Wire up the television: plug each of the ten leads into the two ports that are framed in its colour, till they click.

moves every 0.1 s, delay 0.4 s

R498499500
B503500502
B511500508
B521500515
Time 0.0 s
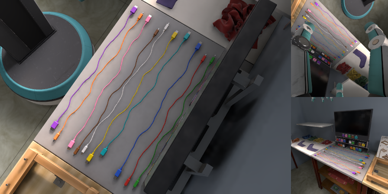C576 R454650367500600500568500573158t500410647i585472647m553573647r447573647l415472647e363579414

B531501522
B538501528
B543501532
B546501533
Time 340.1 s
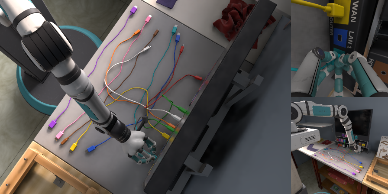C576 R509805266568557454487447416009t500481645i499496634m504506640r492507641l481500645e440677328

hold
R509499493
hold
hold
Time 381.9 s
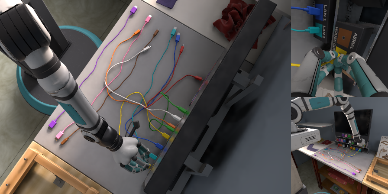C576 R502781258567558455498440420008t500480646i498495636m504504641r492505643l481498646e433654327

R505498498
R506499496
R507499494
R508497493t501520488i493509493l527490485
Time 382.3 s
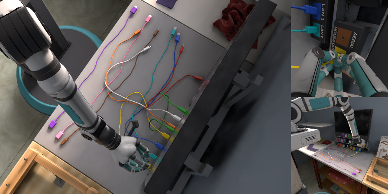C576 R502781258569556454496439421007t500480646i498495636m504504641r492505643l481498646e433655326

R510497493i493508495r515485485l528504482
R512498492
R513498493
hold
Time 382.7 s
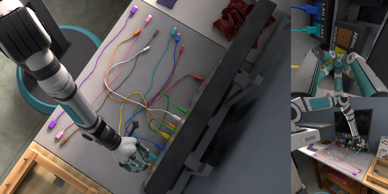C576 R502781258569556454497439421007t500480646i497495636m504504641r492505642l481498646e433656326

Rt500515492i502506501m487493490r508486488l524495486
Rt500512493
hold
Rt500510494i505501504m492494493r506489491l521499487
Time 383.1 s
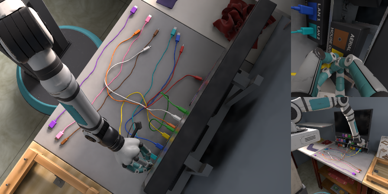C576 R506780257569556454497439421000t500487642i490497630m507496638r499504640l484505643e434656327

R500500500t500500499i517497511m500505501r498501499l509497495
R499499501498499499500t500488504i531492516m510519507r488515506l493493502
R497500502496499498500t500484505i535491517m513524508r484519507l487491504
R494501503495499497500t500484504m512523507l486491504
R493503504494498495500t500494501i517497506m510521507r490511504l487490504
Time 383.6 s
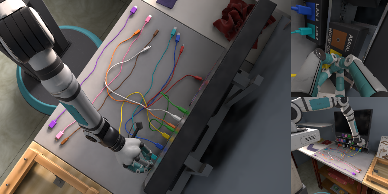C576 R506780257569555454497439421001t500487642i490497630m507496638r499504640l485505643e434656327

R491503504493497494500i508502501m508520506r496505501l492491502
R490502505492497494500m506518505l500493500
R489502505492498494500m502514504l503497500
R488503506492498494500m499505501
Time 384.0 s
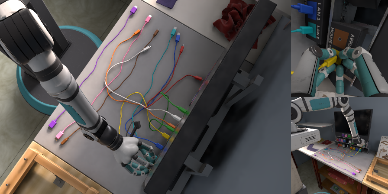C576 R504781258572551452496434425033t500471647i522488646m515512642r485521646l473498646e433658326

R489503506493498495500t500504500i497502500m497495499r502497500l503501500
R492502505494498495500t500508500i493503500m495489498r504494500l506502500
R494501503t500510500i490503500m493487499r506492500l508503500
Rt500511500i489503500m493488499r507491500l510503500
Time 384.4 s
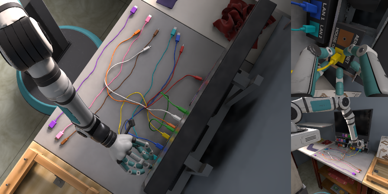C576 R500782260578538450493427432049t500471647i527491646m521532649r483524647l471491647e431664323

R499499501499500499500t500506500i495502500m493489500l511503500
Rt500506499i495502499m496494499r503495499l506502499
Ri496501499m496495499r503496499l506502499
Rt500504498i495501497m497496497r503496497l505502497
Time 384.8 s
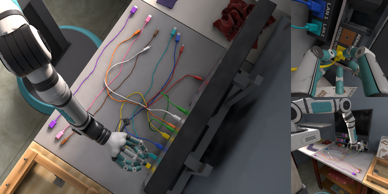C576 R497783261581531450490423437030t500480647i520493647m515521647r487518647l477493647e429667322

Rt500508496i490503494m493491494r507491494l512503494
Rt500512493i485505490m490487490r509487490l517505489
Rt500512493i486505491m491488491r509488491l517504489
R500499501t500510494i488504493
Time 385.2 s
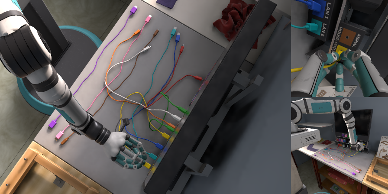C576 R497783261581530449489422438013t500486647i514495646m509513647r492512646l485496647e429668322

Rl516503490
Rt500508496i491503495m494493495r506494495l513502493
Rt500506497i494503497m496495497r504496497l510501495
hold
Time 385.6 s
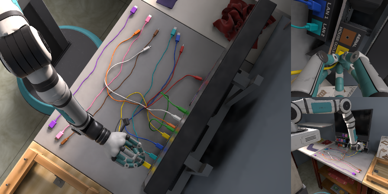C576 R497783261581530449490423438003t500489645i508497643m506508643r495506643l488499645e430668322

R500499500i493503496l511501494
R502499499t500507496m495493495r505495496
R504499498i492503495r505494496l512501494
R505499497t500509495i490503494m494491493r506493494l514502492
R507498495t500510494i489504493m493490492r507492493l515502491
R508498494i489504493m492489492r508491493l516503490
R509498493
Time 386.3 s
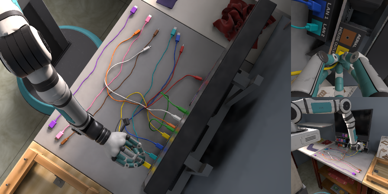C576 R497783261581530449490423437004t500489645i508497643m506509644r495506643l488498645e430668322

R511498492t500510494
R512498493
R512497493
R514496492
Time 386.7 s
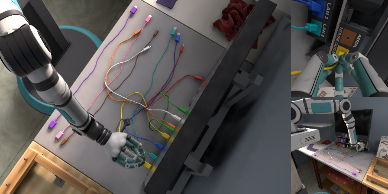C576 R498783261581530450490423437003t500489645i507497642m506508644r495505642l489499645e430669322

R515496490
R517496488
R502501499500500500500
hold
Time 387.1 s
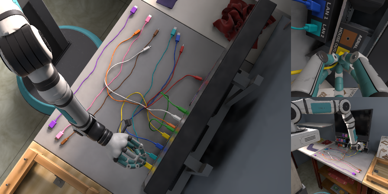C576 R499784260581531449490423437003t500489645i507497642m505508644r495504642l488498645e430669322

R503501499
Rl515502491
hold
hold
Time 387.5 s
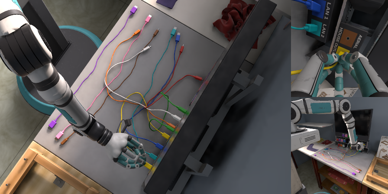C576 R499784261581531450490423437003t500489645i506497642m505508644r495505642l489499644e430669322

R502499500500500501500m493490492r507493494
R501499501t500504497i498502498m497495496r503499498l508500495
R499498502501500502500t500491500i512497502m505507500r494510502l494496500
R496497503502500503500t500483501i521494504m511514502r489518504l485493502
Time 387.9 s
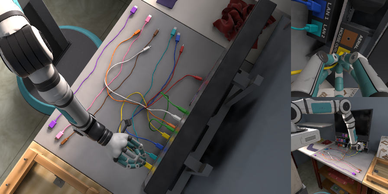C576 R499784261581531449490423437003t500489645i506497642m505508644r495505642l489499644e430669322

R493496505502500504500t500482502i520495505m510514503r489517505l484492503
R490494506503500504500t500490501r492512503l488495502
R488491508504500506500
R485487509505500509500i502499500l498500500
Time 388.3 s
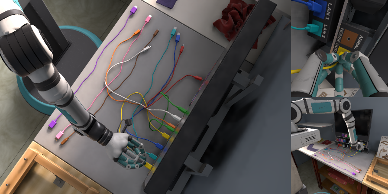C576 R498784261579534450492424435019t500481645i515495643m510514644r491512644l483496645e430666322

R484477511507500511500
R482469511508502512500
R479473512508507511500
R476484513507512509500
